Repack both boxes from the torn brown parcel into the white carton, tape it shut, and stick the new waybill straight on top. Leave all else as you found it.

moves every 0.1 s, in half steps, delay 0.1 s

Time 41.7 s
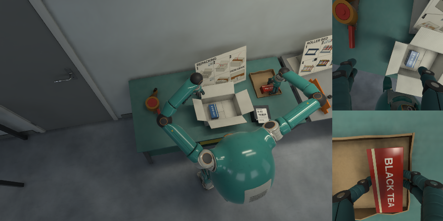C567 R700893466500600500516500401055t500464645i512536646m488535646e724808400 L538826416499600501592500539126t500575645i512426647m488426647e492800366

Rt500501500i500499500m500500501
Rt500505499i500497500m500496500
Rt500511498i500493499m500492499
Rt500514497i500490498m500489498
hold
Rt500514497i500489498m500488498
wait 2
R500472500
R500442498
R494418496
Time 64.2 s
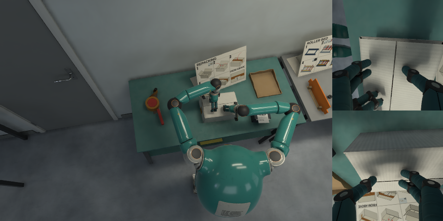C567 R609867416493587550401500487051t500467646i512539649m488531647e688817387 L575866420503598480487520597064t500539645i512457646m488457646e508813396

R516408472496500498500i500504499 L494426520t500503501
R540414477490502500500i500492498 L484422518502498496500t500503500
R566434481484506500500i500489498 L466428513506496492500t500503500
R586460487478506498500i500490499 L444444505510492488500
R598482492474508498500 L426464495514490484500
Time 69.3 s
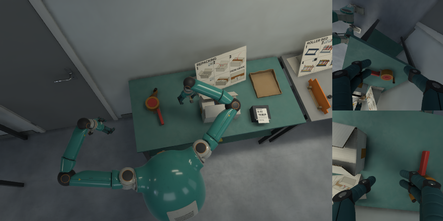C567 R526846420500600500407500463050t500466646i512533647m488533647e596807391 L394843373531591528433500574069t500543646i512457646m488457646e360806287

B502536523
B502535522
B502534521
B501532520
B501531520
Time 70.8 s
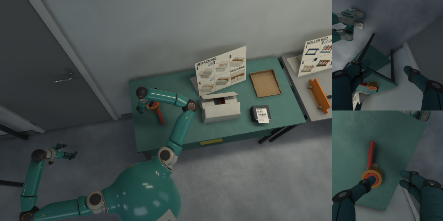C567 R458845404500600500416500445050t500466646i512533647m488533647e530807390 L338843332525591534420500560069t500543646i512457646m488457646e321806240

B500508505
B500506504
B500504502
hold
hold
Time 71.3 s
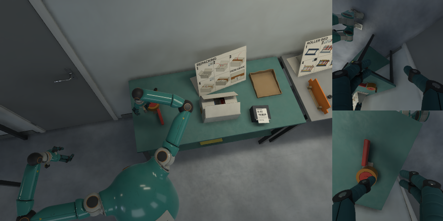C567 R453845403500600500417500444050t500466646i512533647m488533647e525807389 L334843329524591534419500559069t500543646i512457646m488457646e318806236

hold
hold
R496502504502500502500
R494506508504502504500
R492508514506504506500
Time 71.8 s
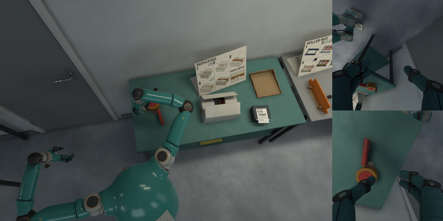C567 R453846403499600501417500444050t500466646i512533647m488533647e525807389 L334843329524591534419500559069t500543646i512457646m488457646e318806236

R488512520508504508500
R484514526512504510500
R482516530514506512500
R479516534516506514500e510498494
R477516540518506518500e514498492
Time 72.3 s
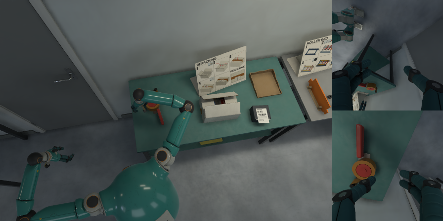C567 R449850410490599511415497448050t500466646i512533647m488533647e526808389 L334843329524591534419500559069t500543646i512457646m488457646e318806236

R473514546522504520500e514504494
R473514548524502520500e514504494
R473512550526500522500e516504492
R471510550526500524500e516504492
R471506548528496524500e516506492
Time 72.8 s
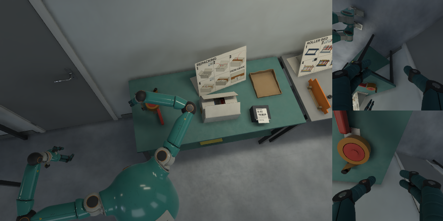C567 R441853424472591532415491449050t500466646i512533647m488533647e529809388 L334843329524591534419500559069t500543646i512457646m488457646e318806236

R471502546532492526500e518506490
R469498542532488526500e522504488
R469492534532484526500e520502488
R468486523534480527500e520504488
R466480513534476527500e520504488
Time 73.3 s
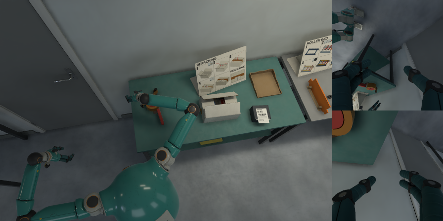C567 R432852435447569550424488437050t500466646i512533647m488533647e534810385 L334843329524591534419500559069t500543646i512457646m488457646e318806236

R464474501536470527500e518502488
R460464489538464525500e516502490
R460456475542458523500e514502490
R461446463546454523500e510502492
R461440449548448521500e508502494
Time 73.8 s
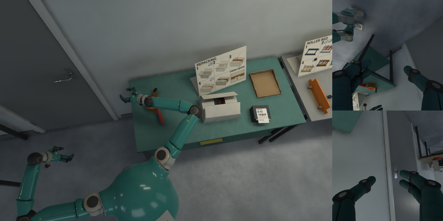C567 R420842432418536546451500413050t500466646i512533647m488533647e538811383 L334843329524591534419500559069t500543646i512457646m488457646e318806236

R465438439552444517500
R471444430556442511500
R479452422560440505500e496498502
R491466420562440501500e498502502
R503492422560440495500e496502504
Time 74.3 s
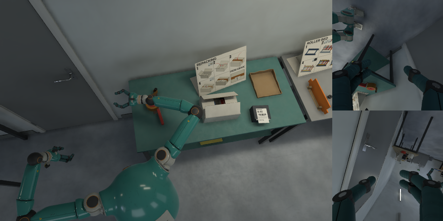C567 R412827412401512506500545411050t500466646i512533647m488533647e539810382 L334843329524591534419500559069t500543646i512457646m488457646e318806236

R513508430560442489500e494504506
R523524442558446483500
R533542457554452477500
R542550473552456471500
R552558489551460467500e492502506
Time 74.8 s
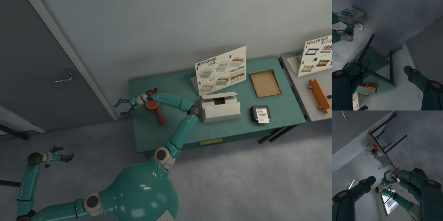C567 R419834396412535468546578458050t500466646i512533647m488533647e538810383 L334843329524591534419500559069t500543646i512457646m488457646e318806236

R558560507547464465500e494506506
R564560519543468461500e490504508
R568552531539474459500e496502504
R571546539537480459500
R573540545535484461500
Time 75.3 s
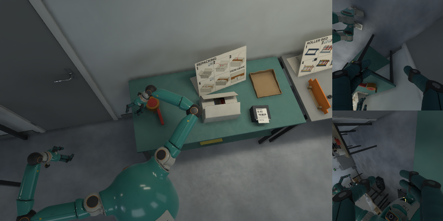C567 R437850400442575468577563507050t500466646i512533647m488533647e537811384 L334843329524591534419500559069t500543646i512457646m488457646e318806236

R571530549531488460500
R569522547527492462500
R565514545523494464500
R561506543521496466500e494506506
R555502539518498470500
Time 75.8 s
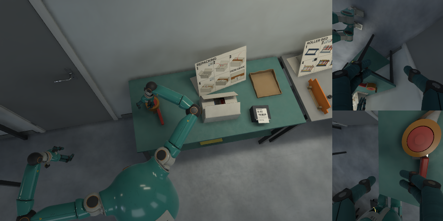C567 R457857414475596486592528527050t500466646i512533647m488533647e536810384 L334843329524591534419500559069t500543646i512457646m488457646e318806236

R551500535514500474500
R544496529512502478500
R536496523510502480500
R528496516508502484500
R520496512506502490500
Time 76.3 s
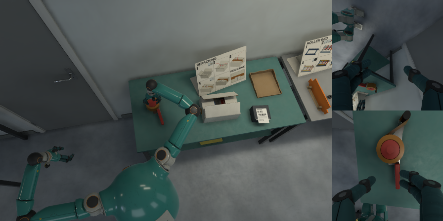C567 R470856422496600498596504529050t500466646i512533647m488533647e535810385 L334843329524591534419500559069t500543646i512457646m488457646e318806236

R512498508504502494500
R506500504
hold
hold
R504524494500498500500
R510548490
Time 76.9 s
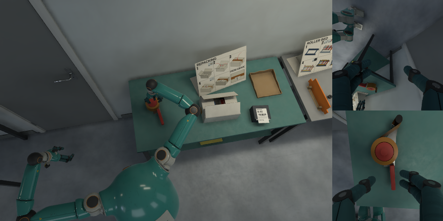C567 R472856424500600500596500528050t500466646i512533647m488533647e535810385 L334843329524591534419500559069t500543646i512457646m488457646e318806236

R514564488500498500500
R516572488500496500500
R516576488
R514574488498498500500
R512568490
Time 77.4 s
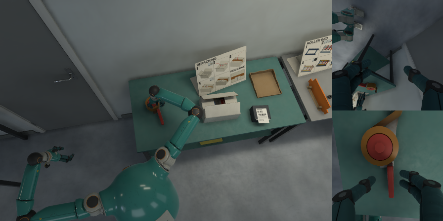C567 R476873420500600500595500530050t500466646i512533647m488533647e540812382 L334843329524591534419500559069t500543646i512457646m488457646e318806236

R508562494500498500500
R504554496
R502546498
R500538500
R500532500
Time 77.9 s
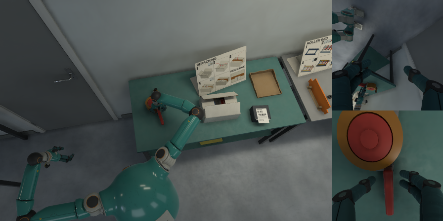C567 R478889419500600499595500532050t500466646i512533647m488533647e541815382 L334843329524591534419500559069t500543646i512457646m488457646e318806236

R500520500
hold
hold
hold
Rt500505500i500495500m500495500
hold
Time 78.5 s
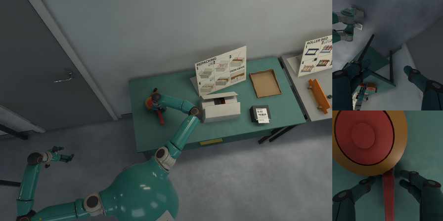C567 R478894419500600499595500532050t500466646i512533647m488533647e541817382 L334843329524591534419500559069t500543646i512457646m488457646e318806236

Rt500505500i500494500m500495500
Rt500505500i500494500m500495500
Rt500505500i500494500m500495500
Rt500505500i500494500m500495500
Rt500505500i500494500m500495500
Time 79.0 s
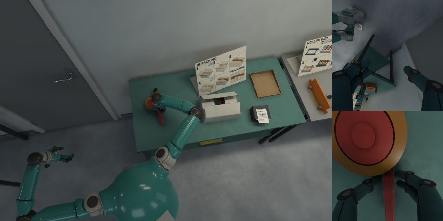C567 R478894419500600499595500532034t500474646i512525647m488525647e541817382 L334843329524591534419500559069t500543646i512457646m488457646e318806236

Rt500505500i500494500m500495500
Rt500505500i500494500m500495500
Rt500505500i500494500m500495500
Rt500505500i500499499m500495500
Rt500505500m500495500
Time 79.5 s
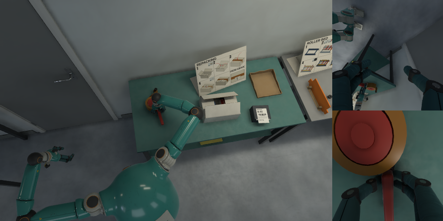C567 R478894419500600499595500532020t500481646i512518647m488518647e541817382 L334843329524591534419500559069t500543646i512457646m488457646e318806236

R500500500t500504498i500494498m500497499
Rt500513494i500486496m500490496
Rt500522489i500479492m500482492
Rt500525487i500479491m500481491
Rm500482492
Rt500524488
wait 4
R498498500
hold
hold
R500498500
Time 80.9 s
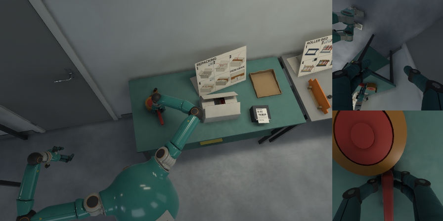C567 R478894419500600499595500531016t500483645i512516646m488516646e541817382 L334843329524591534419500559069t500543646i512457646m488457646e318806236

hold
R500498500500502500500
R494498496500508500500
R488498492500518500500
R480498490500530500500
R472498488500542500500
R462498485500556500500
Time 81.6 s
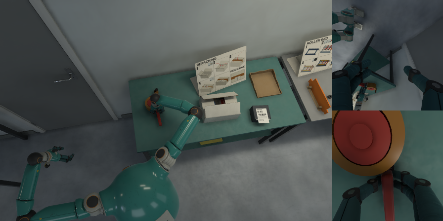C567 R476894417500600500598500518016t500483645i512516646m488516646e540817383 L334843329524591534419500559069t500543646i512457646m488457646e318806236

R456498487500568500500
R450498495500574500500
R446498501498578500500
R446500507498578502500e456512525
R450500515500578500500e456512523
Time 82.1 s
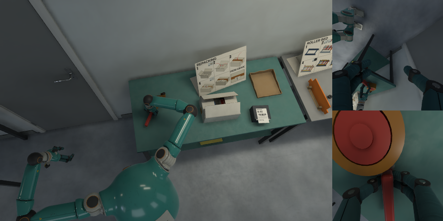C567 R463893415501600499590499457016t500483645i512516646m488516646e532822389 L334843329524591534419500559069t500543646i512457646m488457646e318806236

R452498523500578500500e458518521
R456500529500578500500e458520519
R461498537500578500500e456512517
R465498541500578500500
R473498546500578500500
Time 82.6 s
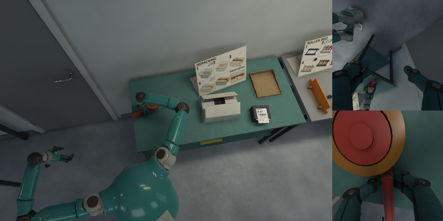C567 R450894422501600499538499408016t500483645i512516646m488516646e519826395 L334843329524591534419500559069t500543646i512457646m488457646e318806236

R479500550500578500500
R487498552500578500500
R495498552500578500500
R503500552500578500500
R511500552502578500500
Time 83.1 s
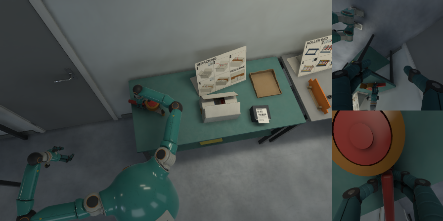C567 R446894436501600499466499406016t500483645i512516646m488516646e509829398 L334843329524591534419500559069t500543646i512457646m488457646e318806236

R519498550502576500500
R523498546500572500500i500481493m500481492
R523494538496560506500
R523490534494548512500
R525484534492538520500
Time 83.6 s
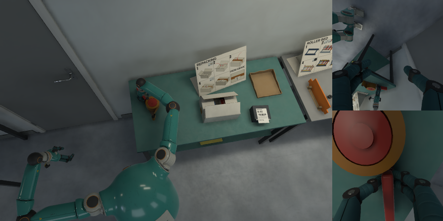C567 R450893449499600498415498448016t500483645i512516647m488516646e505830398 L334843329524591534419500559069t500543646i512457646m488457646e318806236

R525480536490532528500
R529476536490528532500
R531476534492528532500
R534478531494528532500i500479491
R534482527496526530500
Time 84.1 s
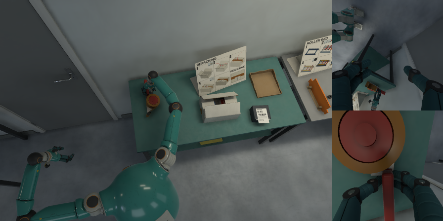C567 R457888458473596494406472479016t500483645i512517647m488516646e510831397 L334843329524591534419500559069t500543646i512457646m488457646e318806236

R522488516498516520500
R508494506
hold
hold
hold
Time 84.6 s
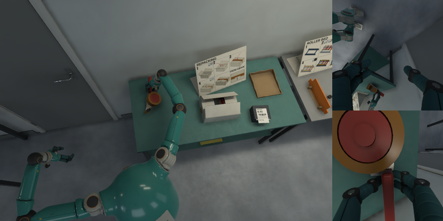C567 R461886462458591496410458491016t500483645i512516647m488516646e516832396 L334843329524591534419500559069t500543646i512457646m488457646e318806236

R500500500498500500500
R508496504498506508500
R526490514498518520500
R540486521498526530500
R544486519499528534500
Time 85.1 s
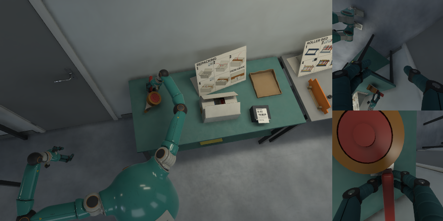C567 R463885464452588498413452497016t500483645i512516647m488516646e519833395 L334843329524591534419500559069t500543646i512457646m488457646e318806236

R544488517501528534500
R544488513503528534500
R544490509506528532500
R544490505507528532500
R544492501509528532500e565492457
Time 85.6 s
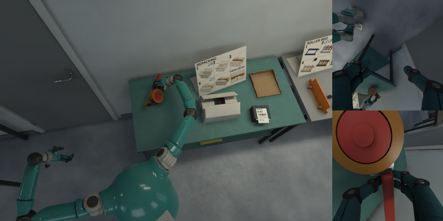C567 R475882468429568517434427516016t500483645i512516647m488516646e536834387 L334843329524591534419500559069t500543646i512457646m488457646e318806236

R542496499511528532500e559490457
R540498495513528532500e553492459
R538498493514528530500e547492459
R536500489514528530500e543498459
R532502485516528530500
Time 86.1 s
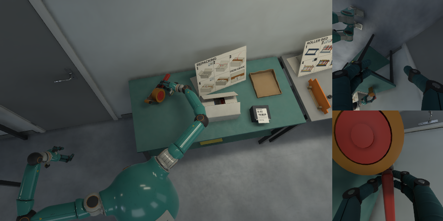C567 R486881468421542544463409520016t500483645i512516647m488516646e552832375 L334843329524591534419500559069t500543646i512457646m488457646e318806236

R532504483518528528500
R532500481520528526500
R530494478522528524500
R526492478524530524500
R516470482520530514500
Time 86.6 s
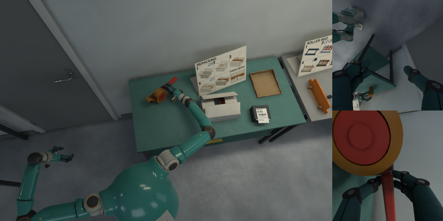C567 R494880464429513569491401509016t500483645i512515647m488516646e563849358 L334843329524591534419500559069t500543646i512457646m488457646e318806236

R504434490514530500500
R496408496508532490500i500482492
R494404496504534488500
R496404496506534488500
R496404498506532488500
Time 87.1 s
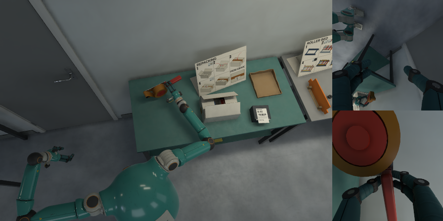C567 R496863462453503588490401498016t500483645i512515647m488516646e563865347 L334843329524591534419500559069t500543646i512457646m488457646e318806236

R496406498506532486500
R496406498506532486500
R498420498504530490500
R496440498504522494500
R498464500502514496500e494480524
